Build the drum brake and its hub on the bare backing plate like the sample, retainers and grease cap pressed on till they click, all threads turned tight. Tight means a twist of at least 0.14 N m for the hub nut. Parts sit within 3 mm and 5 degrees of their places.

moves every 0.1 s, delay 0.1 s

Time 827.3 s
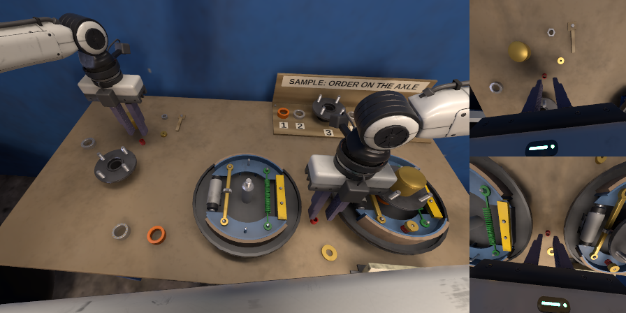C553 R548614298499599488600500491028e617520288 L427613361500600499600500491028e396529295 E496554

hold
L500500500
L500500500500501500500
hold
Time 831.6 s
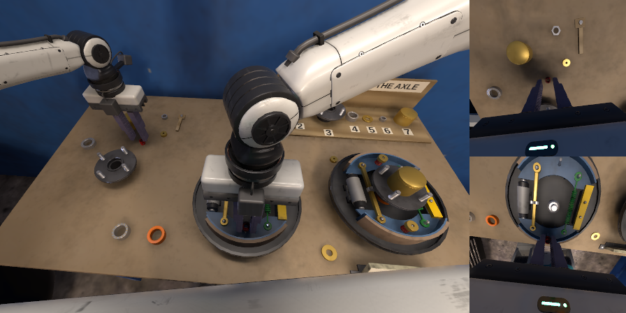C553 R504600287499599488600500491014e574508310 L426621362500600500600500491028e396534296 E496554

R500511500 L500512500
R500513500
R500512500
R500509500
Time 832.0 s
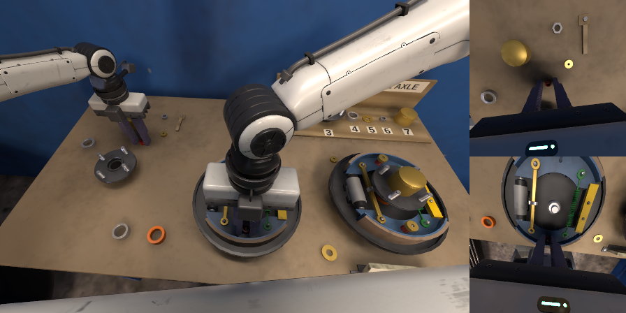C553 R504604287499599488600500491014e573510311 L426624362500600500600500491028e397535296 E496554

R500505500
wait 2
R500501500500500500510 L500500500500500500472
R500501500500500500508
hold
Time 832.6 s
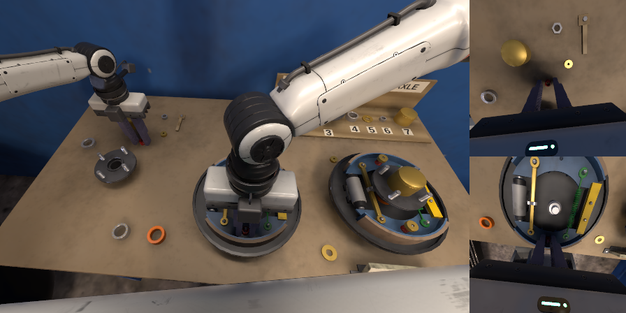C553 R504606287499599488600500491014e573511311 L426624362500600500600500491028e397535296 E496554

hold
hold
hold
hold
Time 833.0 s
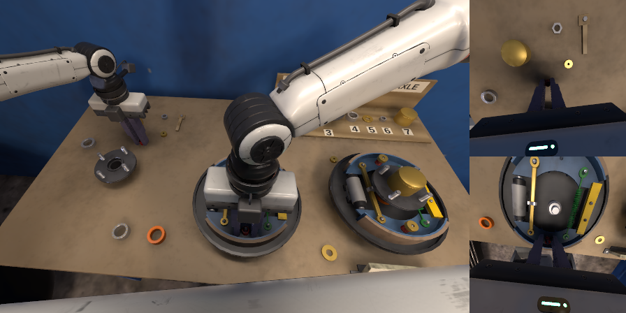C553 R504606287499599488600500491022e573512311 L426624362500600500600500491014e397535296 E496554

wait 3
R501487501 L500489500
R504476504500499501500 L503477499e497486499
R515477513501495501500 L516474494
R528483523502491501512 L530479488
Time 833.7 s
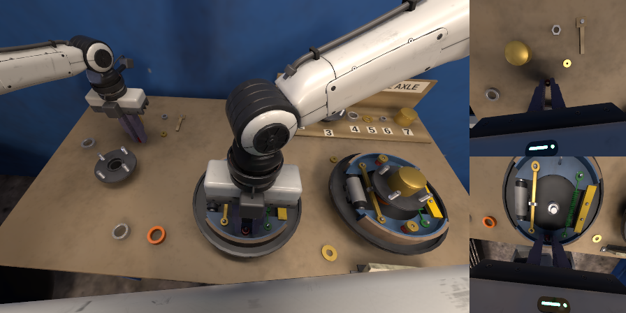C553 R506600289498599488600501493022e579509309 L428618361500600500600500491014e396532296 E496554

R537493530502488501500 L541483485
R541502533502487501500 L545485483e511487506
R542507534502486500500e538511483 L546487481
R541507535502486500500e534508482 L546487481
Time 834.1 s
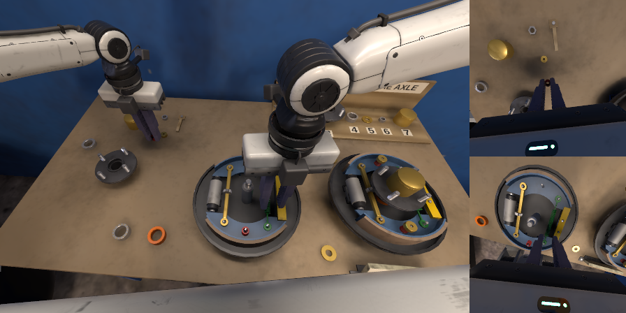C553 R520598300498600491600503508033e594511303 L443611355500600501600501491014e398527297 E496554

R541507535503486500500e531509482 L546487482
R541507535503486500500e528510482 L546487482
R541507535503486500500e524510483 L547486482
R541508534503486500500e521510484 L547487482
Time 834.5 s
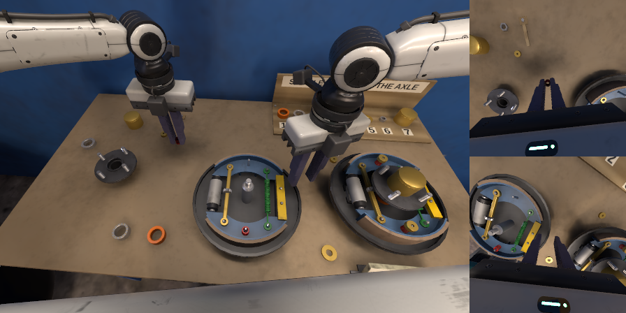C553 R541601317499600494595503532034e611516293 L466604345500600500600500491014e409521302 E496554

R542508534502487500500e517510486 L546487482
R542508535503487500500e513508488 L546488482
R541508534503486499500 L546489482
R540509533503486499500 L546491482
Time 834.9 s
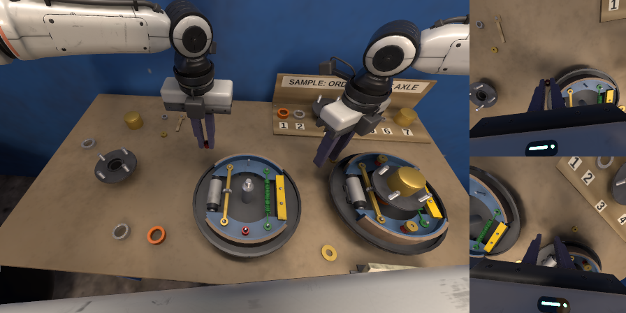C553 R560605332499600497586502551034e617520287 L487599337500600500600501491014e422518305 E496554

R534514529502488500500 L544493483
R525519522502491500500 L539495485
R513521512 L528502490
R504520504 L516508494
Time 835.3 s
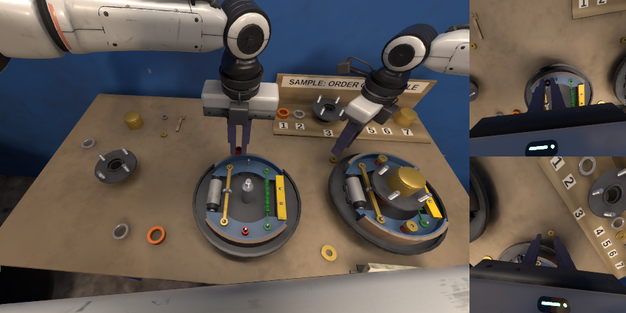C553 R573612343499600499577501564034e618525287 L505596330499600500600501491014e435518307 E496554

R499512500 L507506497
R499503500 L502502499
hold
R500500500
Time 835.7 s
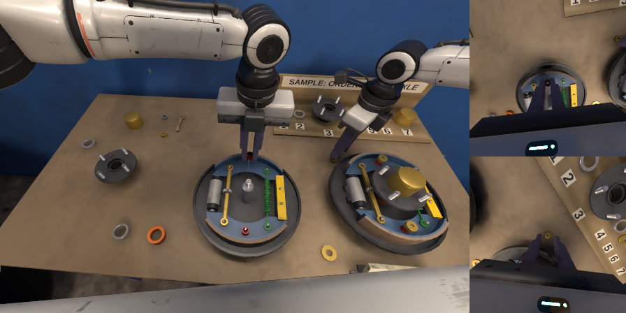C553 R574616344500600500577500564034e618526287 L508598328500600500600500491014e437519307 E496554

hold
hold
R499510500 L499502500
R499519500e496503505 L499504501500499500500
R500521499 L499507501
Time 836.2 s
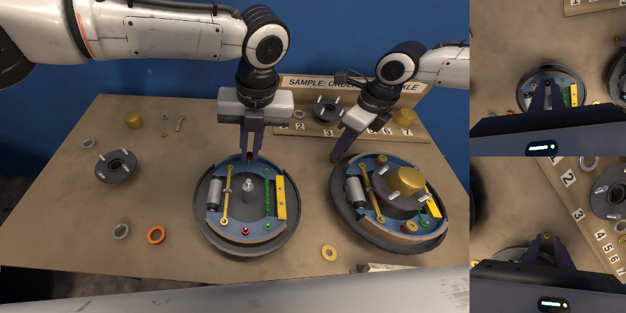C553 R574618344500600500577500564034e618527288 L508599329500600500600500491014e437519307 E496554

R500517500 L500508500
R500510500 L500511500
L500513500
R500500500 L500512500
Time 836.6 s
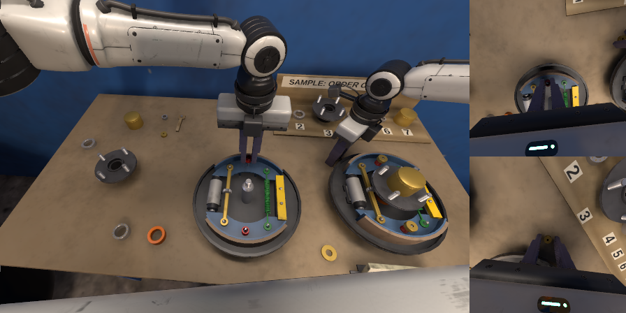C553 R574625344500600500577500564034e617528289 L508603329500600500600500492014e437522307 E496554

L500509500e502501500
L500505500
hold
hold
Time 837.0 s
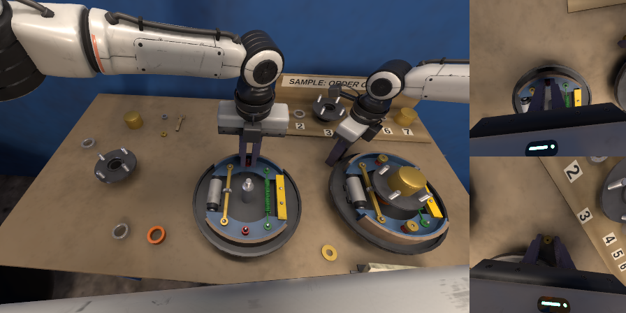C553 R574625344500600500577500564034e617528289 L508606329500600500600500492014e437522307 E496554

hold
R500500500500500500466 L500501500500500500510
L500501500500500500509
hold
hold
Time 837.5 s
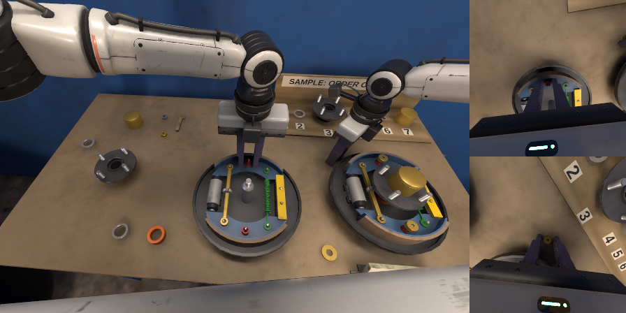C553 R574625344500600500577500564020e617528289 L508606329500600500600500492023e437522307 E496554

hold
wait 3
R500489500 L499488500
R500476500 L496477502500501500500
R499465499 L484477510500502500500
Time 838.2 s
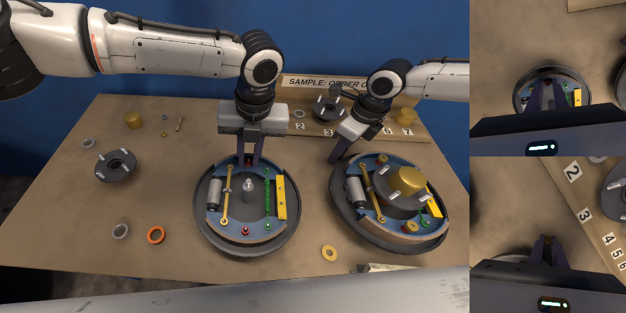C554 R574621344500600500577500564019e618527288 L507603329500600500600500491023e436520307 E496554

R495460495e503483494 L470484518500503500512
R483465486 L462495524500504500500
R472475477 L458506525500505500500
R466486471 L456512526500505500500
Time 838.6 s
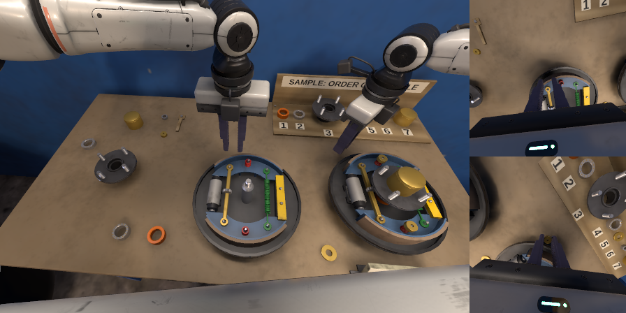C553 R570607341499600501577500564019e619522286 L496597336500600500599500487023e428519306 E496554

R462492469 L457512527500505500500e476506495
R461495468 L457512527500505501500
R461495468e487491512 L457512526500505501500
R462495468e483489514 L457513526500505500500
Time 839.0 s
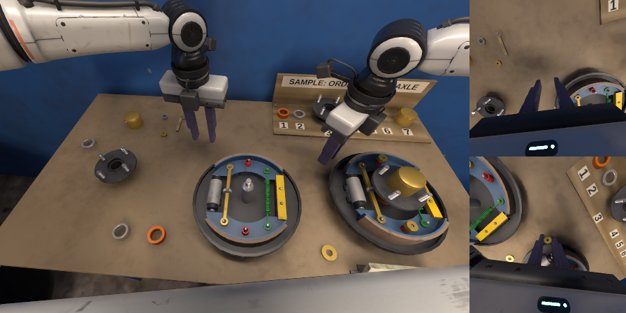C553 R552602326500600501577499564019e614518290 L475603350500600500598500478035e415524304 E496554

R462495467 L457513526501505500500
R461495468 L457513526501505501500
R461495468 L458513526500504501500
R461495468 L460512525500504500500
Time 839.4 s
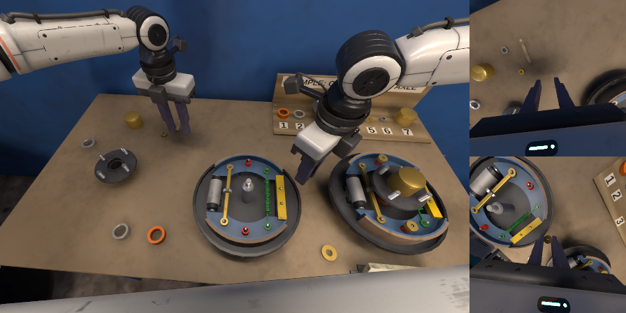C553 R536600313500600501577499564019e607514296 L458608360500600500596500471035e411528303 E496554

R462495468e463489519 L464511522501504500500
R462494468499499500500e460487518 L475512516501503500500
R462494468e457489516 L486512509
R464496470 L495508504501501501500
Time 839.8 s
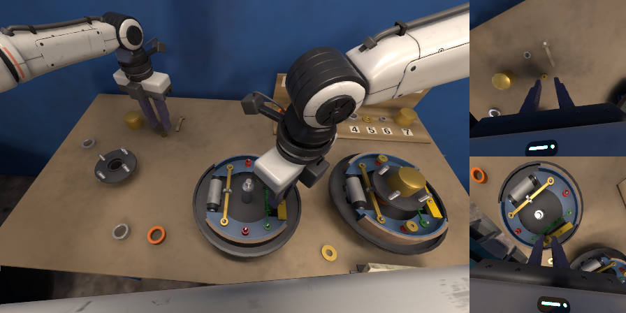C553 R517597297501600500577499564019e586508306 L442615370501600499594499466035e411534303 E496554

R468498474
R478504482
R489509490
R496507496
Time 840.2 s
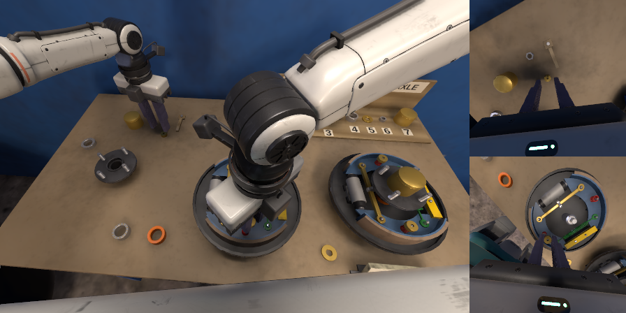C553 R505597288501600500577499564019e573507310 L441616370500600500594500465035e411534303 E496554

R499503499
hold
hold
R500502501 L499509501
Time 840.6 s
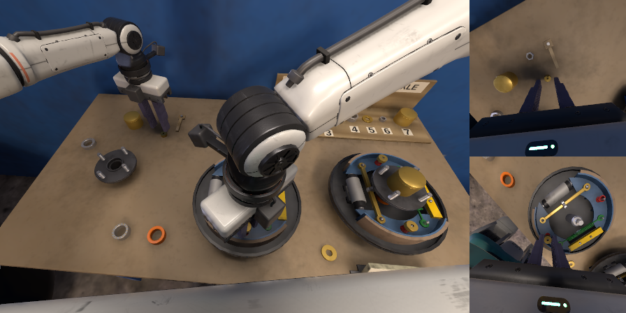C553 R504599287500600500577500564019e572508310 L441616370500600500594500465035e411534303 E496554

R500505501 L499519501
R500508500 L500521500
R500509500 L501517500e503506500
L501510500e503502501
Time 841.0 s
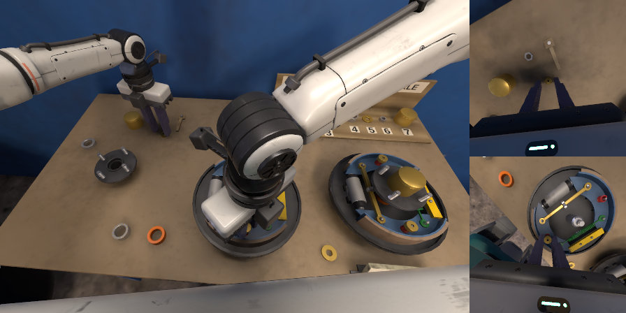C553 R504602287500600500577500564019e571510311 L441623371500600500594500466035e412538303 E496554

R500502500
R500501500
L499500500
hold
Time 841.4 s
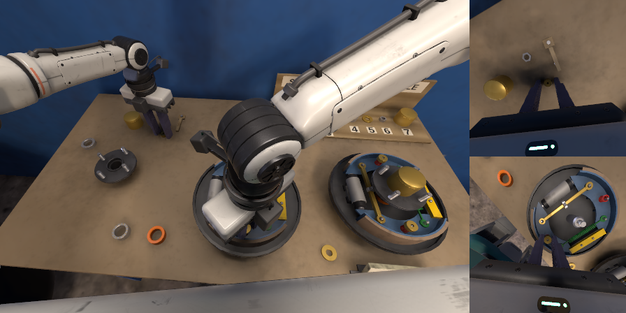C553 R504602287500600500577500564019e571510311 L441625371500600500594500465035e413538304 E496554

hold
R500501500500500500510 L500500500500500500465
R500501500500500500508
hold
hold
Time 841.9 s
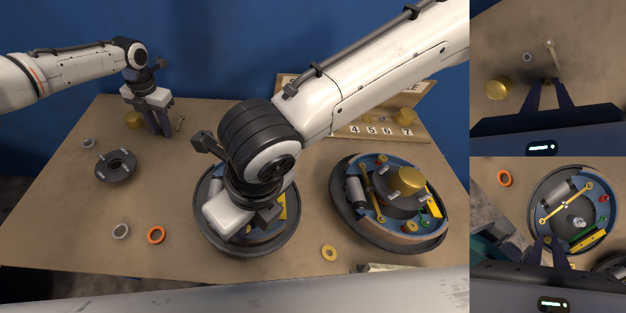C553 R504603287500600500577500564029e571510311 L441625371500600500594500465020e413538304 E496554

hold
hold
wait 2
R500495500
R500490499
